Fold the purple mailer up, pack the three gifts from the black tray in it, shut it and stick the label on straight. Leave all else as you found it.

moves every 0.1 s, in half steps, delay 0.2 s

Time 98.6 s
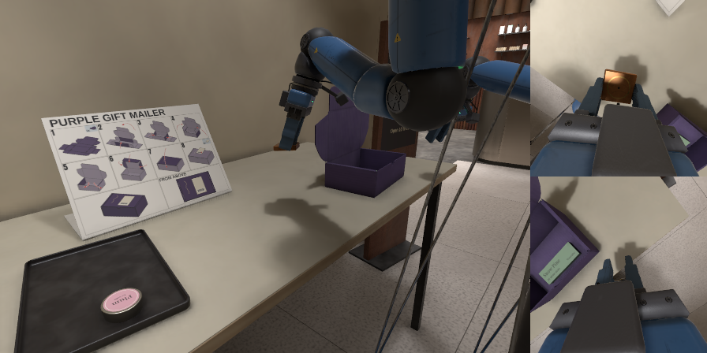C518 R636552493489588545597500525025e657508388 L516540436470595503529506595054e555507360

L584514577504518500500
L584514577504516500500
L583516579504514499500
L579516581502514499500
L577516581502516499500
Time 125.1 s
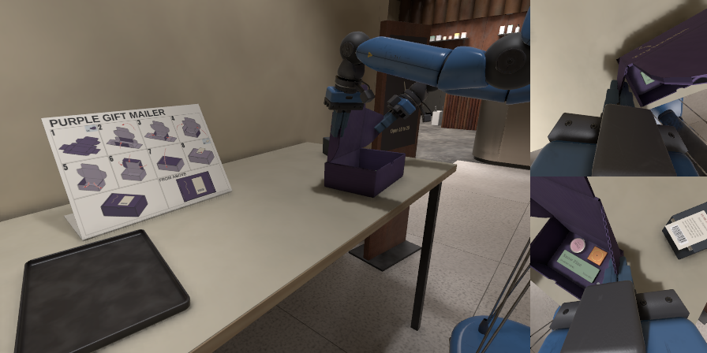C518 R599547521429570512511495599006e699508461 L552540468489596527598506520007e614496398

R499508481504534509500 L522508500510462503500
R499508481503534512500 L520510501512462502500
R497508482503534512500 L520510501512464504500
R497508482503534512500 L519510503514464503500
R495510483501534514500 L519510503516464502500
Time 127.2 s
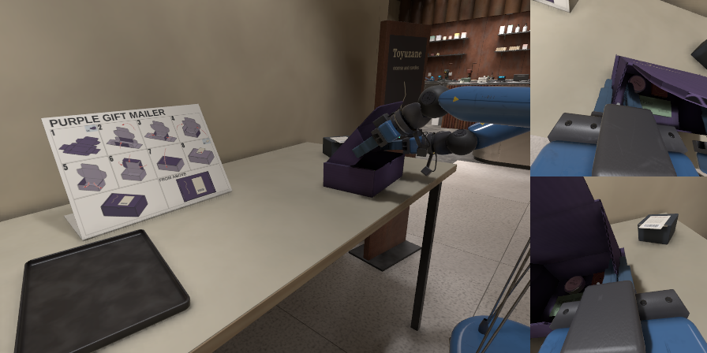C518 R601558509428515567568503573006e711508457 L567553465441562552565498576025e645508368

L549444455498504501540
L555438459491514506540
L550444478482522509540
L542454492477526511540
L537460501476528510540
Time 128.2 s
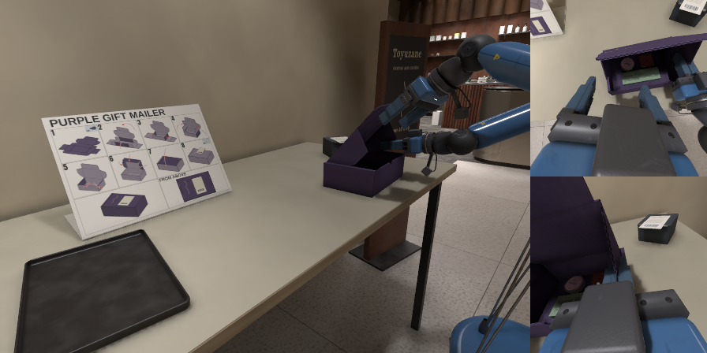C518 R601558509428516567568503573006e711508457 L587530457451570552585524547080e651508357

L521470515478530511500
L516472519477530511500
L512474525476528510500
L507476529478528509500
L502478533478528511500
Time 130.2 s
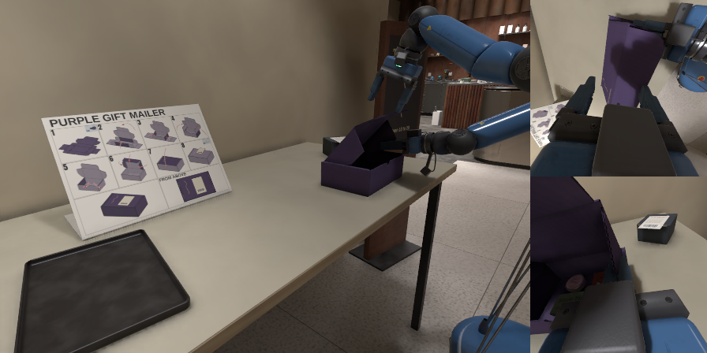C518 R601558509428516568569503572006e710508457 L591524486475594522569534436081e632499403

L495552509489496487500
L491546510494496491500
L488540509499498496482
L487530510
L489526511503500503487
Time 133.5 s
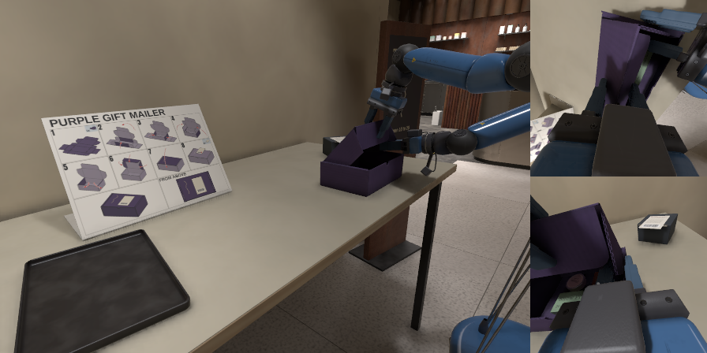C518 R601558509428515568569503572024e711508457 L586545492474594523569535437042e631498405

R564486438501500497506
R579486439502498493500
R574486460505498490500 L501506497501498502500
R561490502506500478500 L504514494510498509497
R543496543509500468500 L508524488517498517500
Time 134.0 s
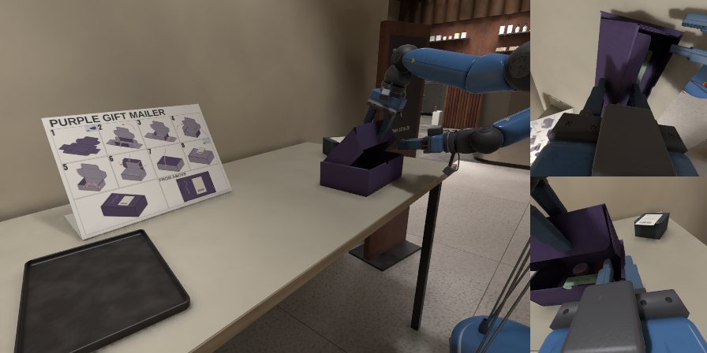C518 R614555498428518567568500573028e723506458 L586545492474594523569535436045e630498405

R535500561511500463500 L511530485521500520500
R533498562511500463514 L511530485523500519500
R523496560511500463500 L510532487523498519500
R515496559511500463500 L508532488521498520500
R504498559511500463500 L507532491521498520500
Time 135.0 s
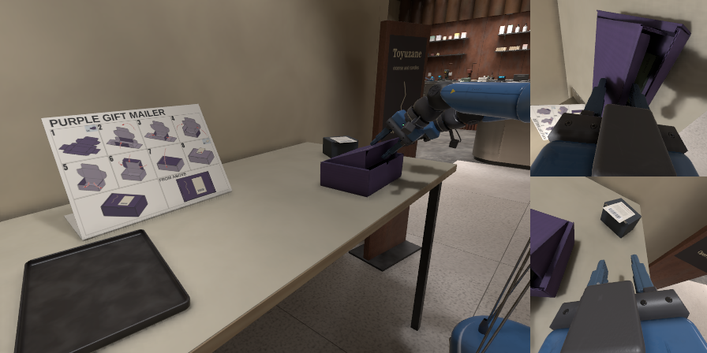C518 R624554527449544574550445567044e724505447 L590557487451574546555567450044e641507383

R479496556511500463500 L504500494472498472500
R479496556511500463500 L508502493472498472500
R482496557511500463500 L511504489472500472500
R482494557509500464500 L514504486472500472500
R481494555509500464500 L515510483473500474500
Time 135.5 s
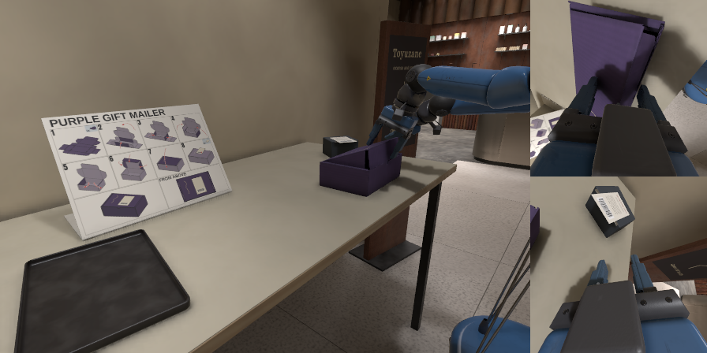C518 R618553542465551579526424560044e708508455 L591557486473593524569536437077e636503395

R479492556511500463500 L514516486473500476500
R479492556511500463500 L511522489483500483500
R482494552510500466500 L504524494
R491496532505502479500 L503524497
R497496510 L501520497
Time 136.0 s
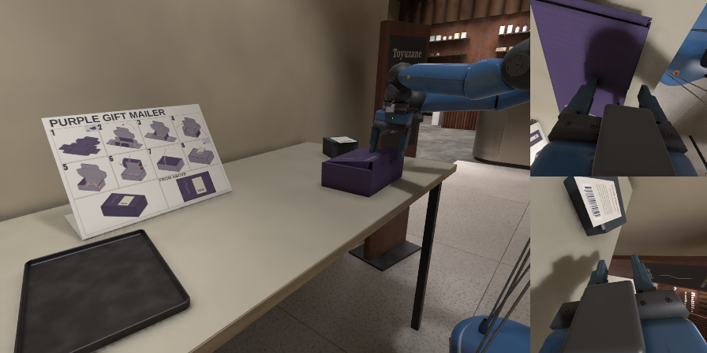C518 R612551558483551584497414551044e691508465 L595561483492600505573509433077e630498406

R499498498500500500500 L501514497
hold
hold
R500500500 L500504500497500499500
hold
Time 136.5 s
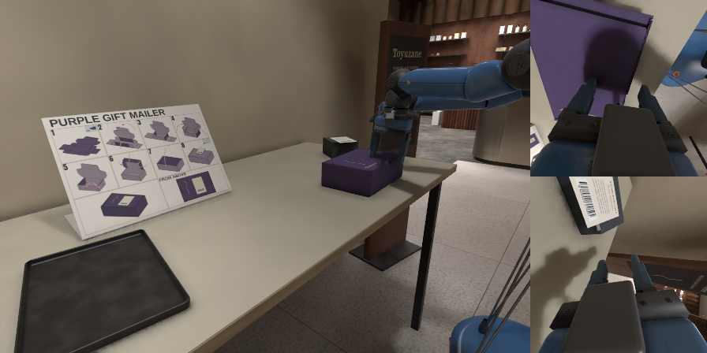C518 R611551560486550585493414550044e686507468 L595564482492600505573510433077e630498406

hold
hold
R481500490 L499480498
R462500480 L499460496
R456498476 L486450493
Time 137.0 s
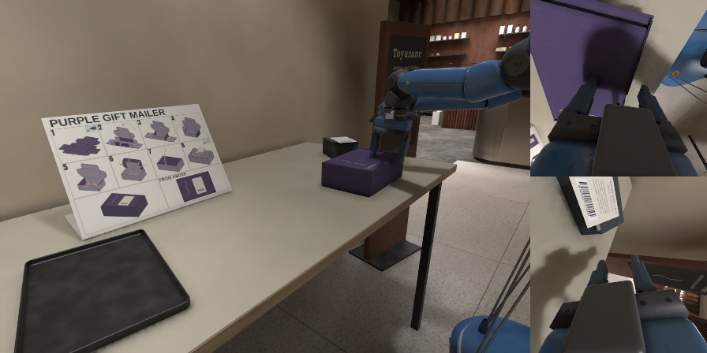C518 R611551560486550585493414550044e686507468 L595564482492600504573508433077e630497406

R456500476 L471454481500498500500
R454498477 L450468466500496500500
R456500476 L434482453500496500500
R456500476 L425488446500494500500
R456500475 L423486446500494500500
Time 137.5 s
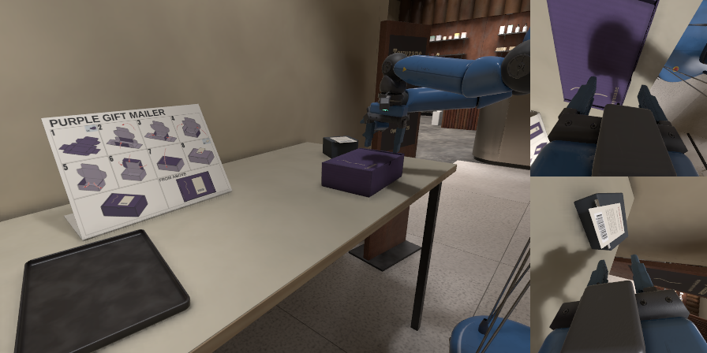C518 R599551554486550585493414550044e678505470 L587554477492600505575509434077e628498403

R456500476 L423486446498496501500
R460498479 L431488450498496501500
R475498486 L458494469
L486498491
L500498500
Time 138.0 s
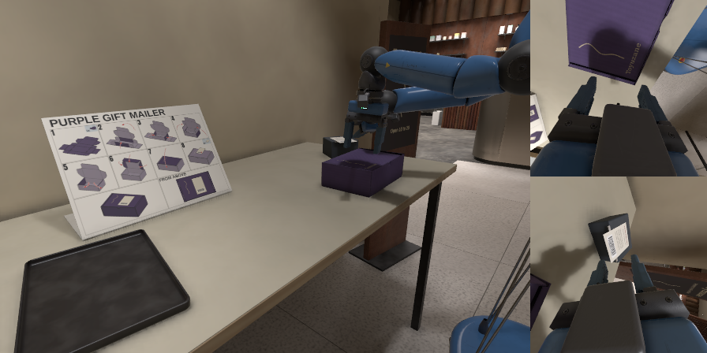C518 R588551548486550585493414550044e669502471 L567550462493600504578508437077e622499398

hold
hold
R500500500
R498514516
R496538545501500497500
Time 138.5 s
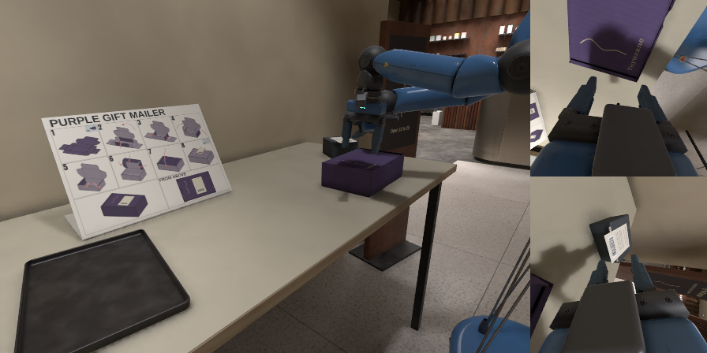C518 R588551547486550585493414550044e668501471 L567550462492600504577509437077e621499397

R494546556
R495534547
R497524536500498500460
R497518531500498500460
R498512522498500501460
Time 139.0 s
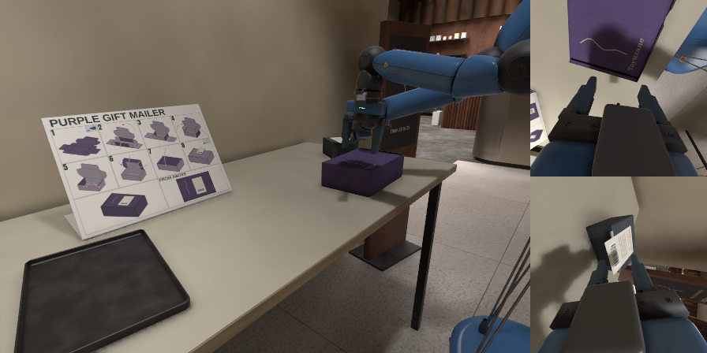C518 R586559558487550586492413549044e660496477 L567550462492600504577508437077e621499397

R499504509
R501500502500500500462
hold
hold
hold
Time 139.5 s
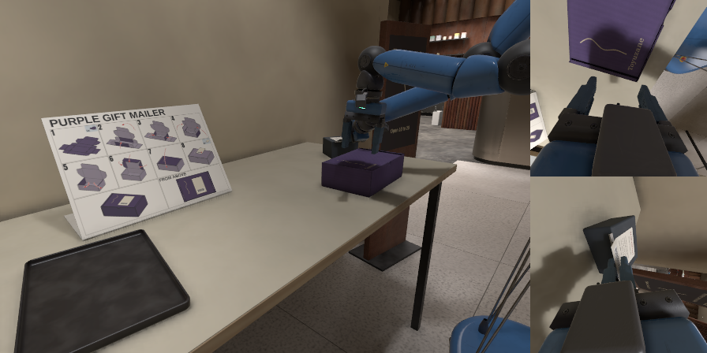C518 R586562562486550585491414550003e656493481 L567550462492600504577508437077e621499397

hold
hold
hold
R501486497 L501492513500500500460
R500470496 L502484527503502501460
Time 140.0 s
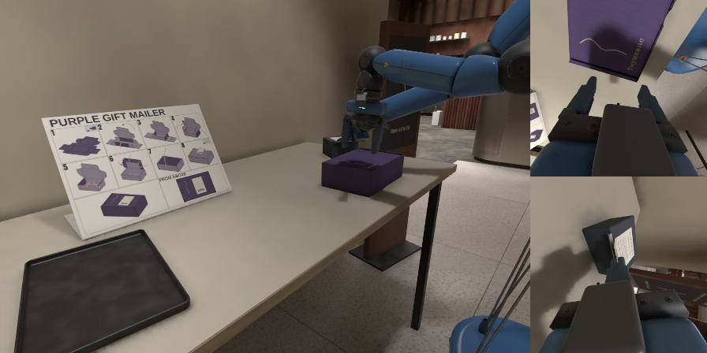C518 R586561562486550586492413549000e656493481 L567550462492600504577508437077e621499397

R500456489500500500500 L504482531503502503460
R502448484 L505482528503502501460
R507442474 L505482530503504501460
R508444460501496502500 L504482531503504501460
R516464438500486504500 L504482531503502503464
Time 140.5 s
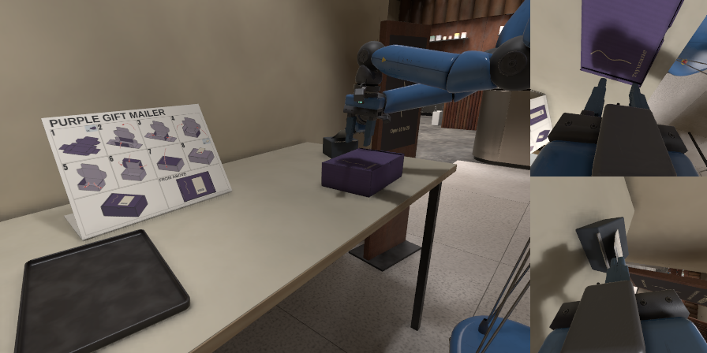C518 R586551560486550585492414550000e662497477 L567546469491599506576511436037e620497401

R524488420498476507500 L504480531503502503500
R524500407501470508500 L505482530503502501500
R517502401503470507500 L505482530503502501500
R505500399506472504500 L504482531503502503500
R492496398506474500500 L503484529503502503500
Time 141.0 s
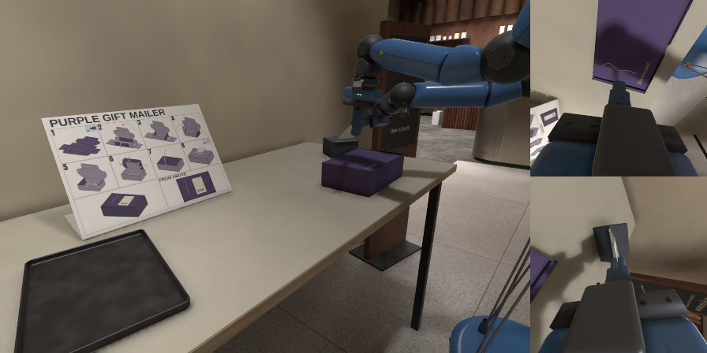C518 R591545539468550581487413548000e682506466 L568542478490599508575513435000e619494406

R486492398507476497500 L504482531503502503500
R484490399508476499500 L504482531503504503500
R485490396508474499500 L505482530503504503500
R489492395506472500500 L505482530503502503500
R492494393504470500500 L505482530503502503500
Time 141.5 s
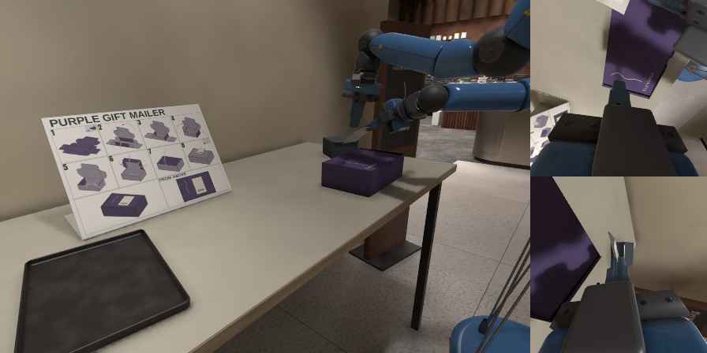C518 R590543511449545574476411538000e697508459 L569537486487598512572517433000e618491411

R493494402503470501500 L505482530503502503500
R495496438503480501500 L505490517
hold
L498500501
hold
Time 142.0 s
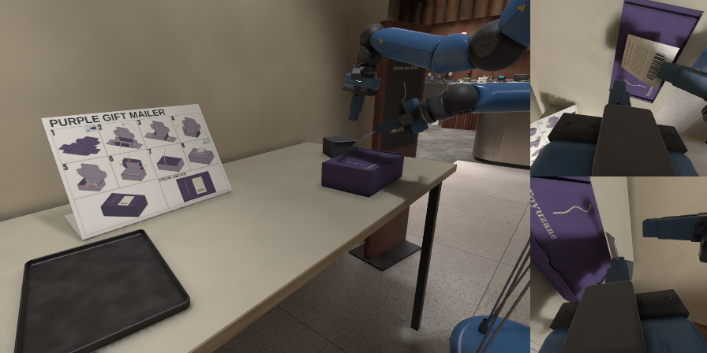C518 R589541489434542563469409529000e706508459 L570533493485598514571520433000e618488416

R499504498 L501502502
R501526497498500501500 L510520509
R502548495 L520540518
R506548493 L523548521
R509538490 L521550522502502499500
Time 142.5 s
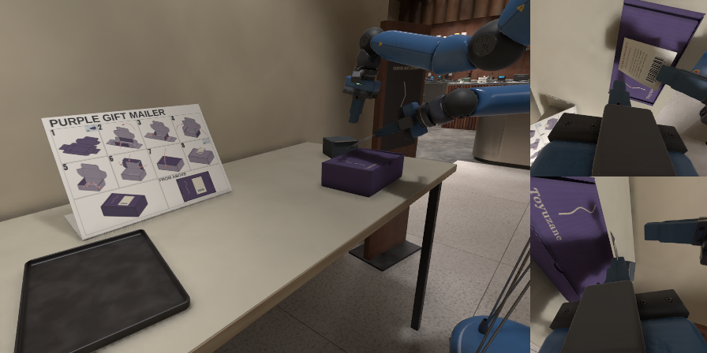C518 R589546488434542562469409529000e706508459 L571536494485598514571520433000e618488416

R509534490 L516552518
R509534490 L514554514
R508534493 L511556511
R506532493 L507554508
R503520497 L503546503
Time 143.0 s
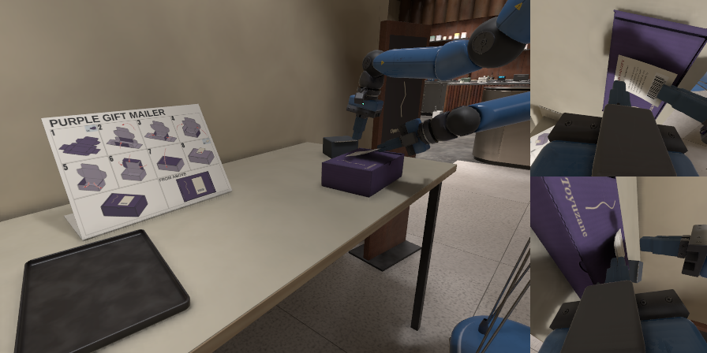C518 R591556486434542562469409529000e706508459 L576551499486598514571520432000e620486419

L502538499
L502528499
L500520500
L500512500
R500498500500502500512 L500506500
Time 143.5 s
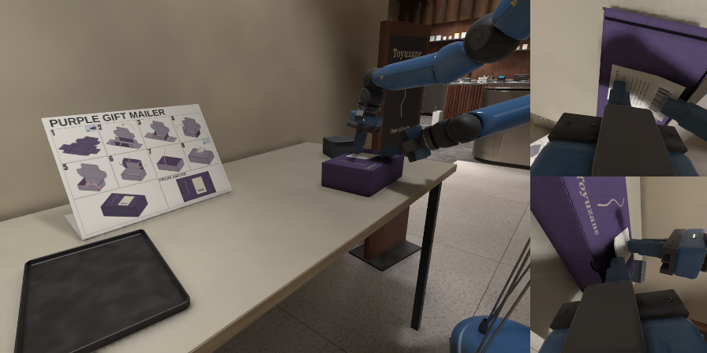C518 R591560486434542562469409529000e705508459 L577562500486598515571520432000e619484422

R500498500 L499506498
R500496500
hold
hold
R499500503
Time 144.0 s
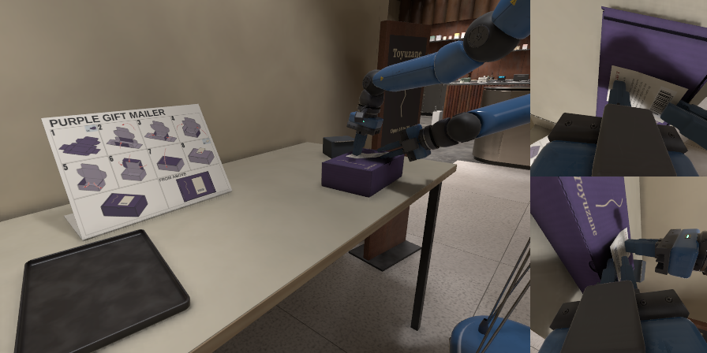C518 R591559486435542563470409530013e704508459 L577563500485598515570521432000e619483422

hold
hold
hold
R512500487
R526498479500500500528
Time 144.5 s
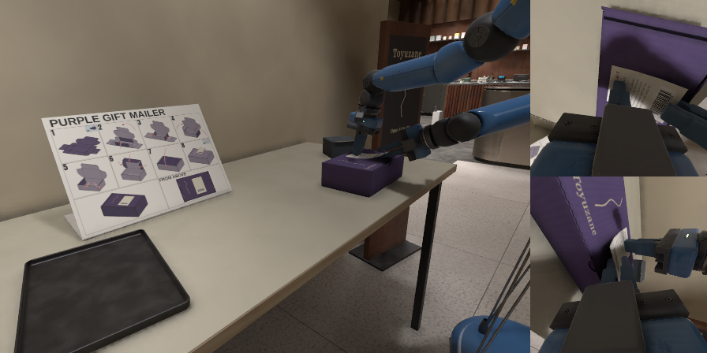C518 R591559486435542563470409530013e705508459 L577563500486598515570521432000e619483422

R544498485
R556496501 L499504498
R572494523 L499496498
R590500542 L501486497
R593502551 L510484492
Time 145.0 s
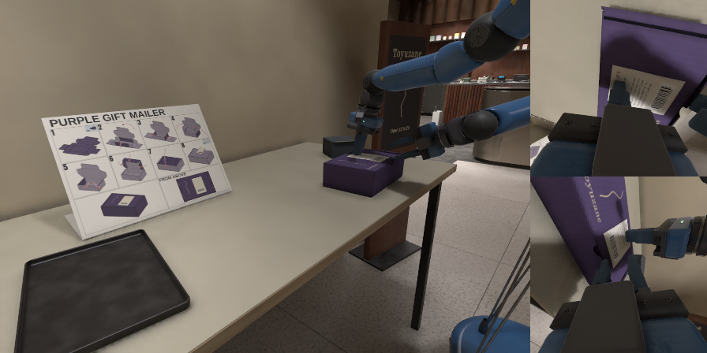C518 R601557483434542563471409529039e713508460 L577563500486598515571521432000e619483422

R586498548499500498500 L522490480
R551494527 L531500470
R518496508 L532504468
L519512477
L503518492
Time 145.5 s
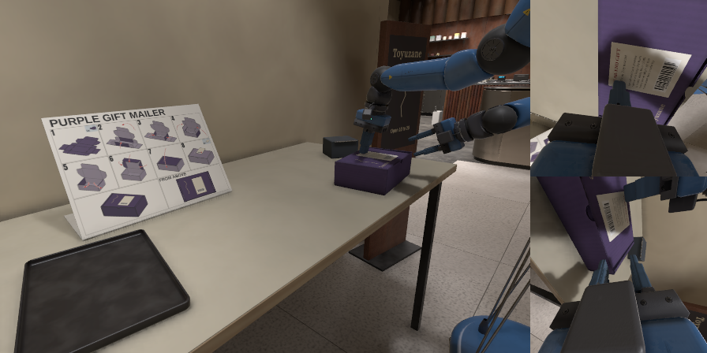C518 R621557494434543562469410530041e733503459 L582561495485598515571521432000e623490416

R498502501 L498516501
hold
L501494502
L505484496
L525484475
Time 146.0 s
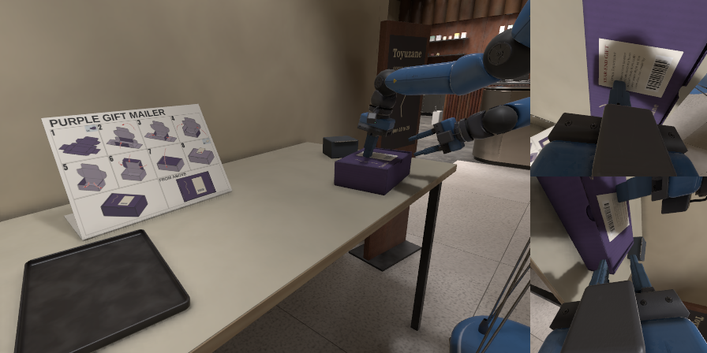C518 R621557494434543562469410530041e733503459 L583563493485598515571521432000e625492413

L543494457
L534508465
L516518485
L504518499
L500512500
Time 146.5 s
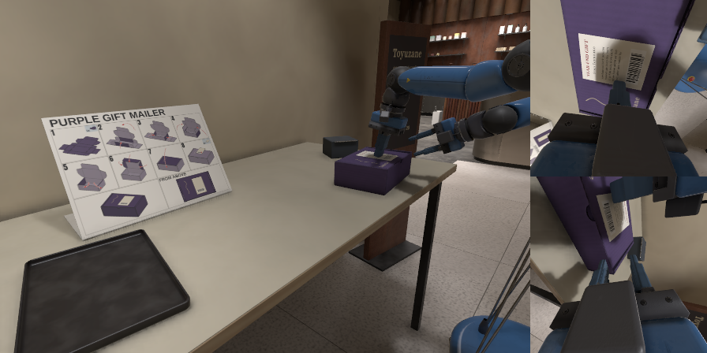C518 R621557494434543562469410530041e733503459 L590562487485598515571521432000e630498405

L498506501
hold
hold
R534474515500500500520 L498494501
R570448530 L500484504500498500500
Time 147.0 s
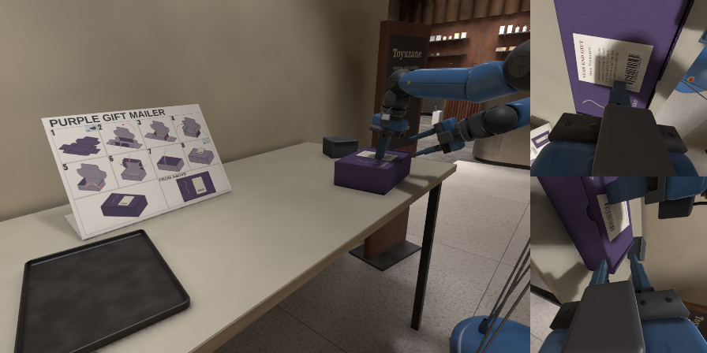C518 R621557494434543562469410530041e733503459 L591564487485598515571521432000e630498405

R585436535 L507480528501492502500
R579440531 L516482547501488502500
R549462520 L514492546500490500500
R516486507 L509506533
R499498503 L503516518
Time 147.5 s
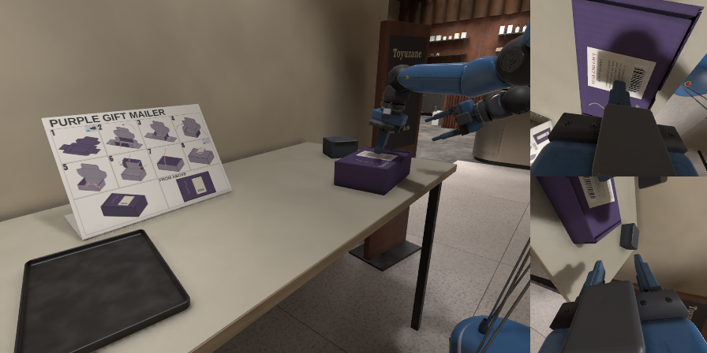C518 R638544501435543562469410530060e749495448 L592560494484598514574521437000e629496410

L498518507
L498514501
L501506497
L501494497
L506484493
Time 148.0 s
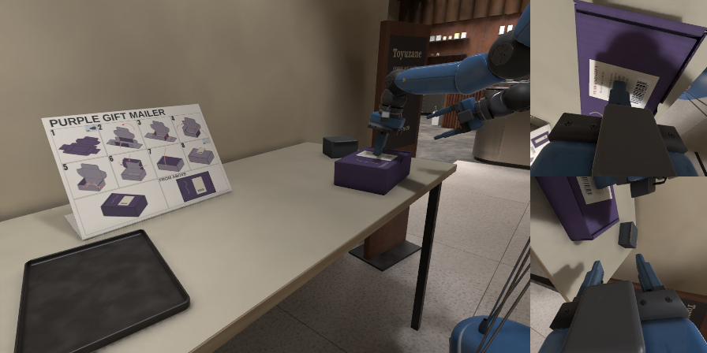C518 R638543502434543562469410530061e750493445 L593563497484598514575521437000e629492415

L526482479
L545494461
L536508466
L516518485
L504518499
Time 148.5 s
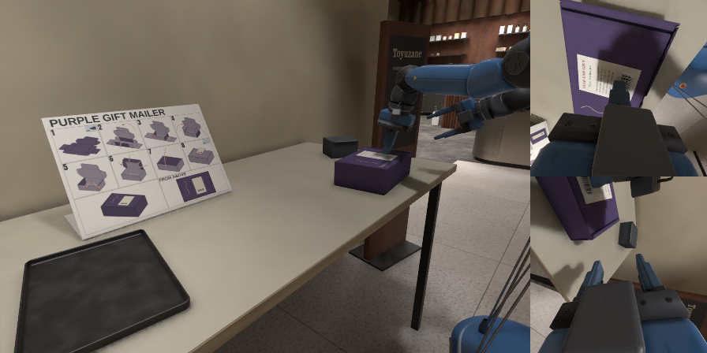C518 R638543502434543562469410530061e750493445 L599561491484598514575521437000e632497408

L499512503
hold
hold
hold
L496474495500500500540
L489444487500500500540
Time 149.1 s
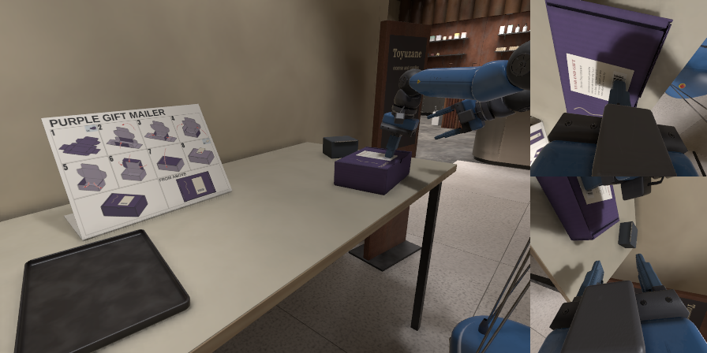C518 R639543502434543562469410530061e750493445 L600564491484598514575521437000e633498407

L469432465500500500540
L451436440497500499540
L440438429499500498540
L437440428500500500540
L436442426498500501536
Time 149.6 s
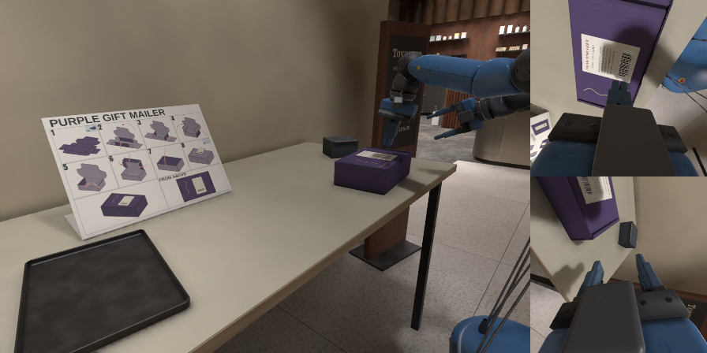C518 R638543502434543562469410530061e750493445 L594551483485598513575520437009e632500401

L441448431498500501500
L462468457
hold
hold
hold
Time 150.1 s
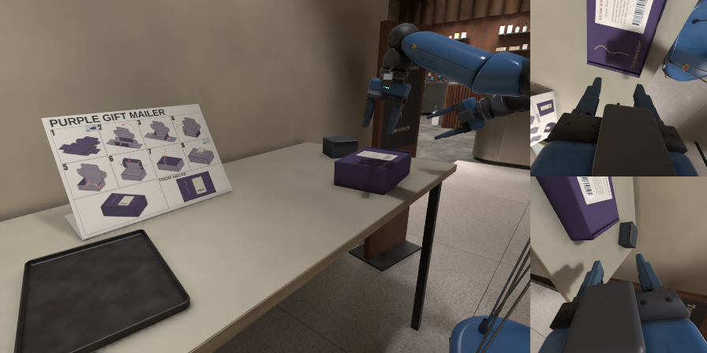C518 R638543502434543562469410530061e750493445 L580537466485598514575521437060e629503393

hold
hold
hold
hold
hold
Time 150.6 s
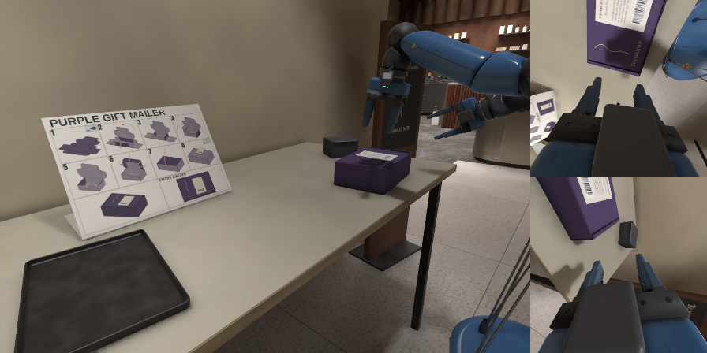C518 R638543502434543562469410530061e750493445 L579537466484598513575520437060e629503393

hold
hold
hold
hold
hold
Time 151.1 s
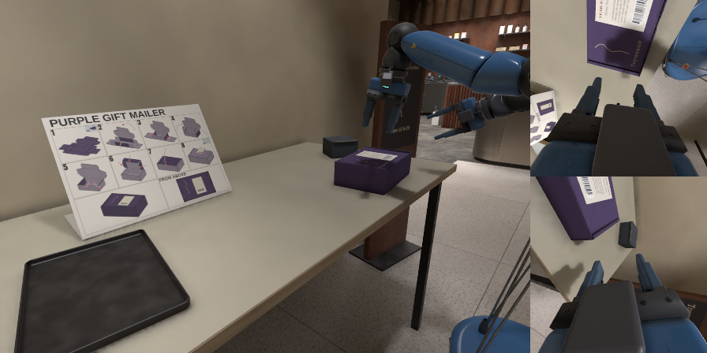C518 R638543502434543562469410530061e750493445 L579537466484598513575520437060e629503393

done
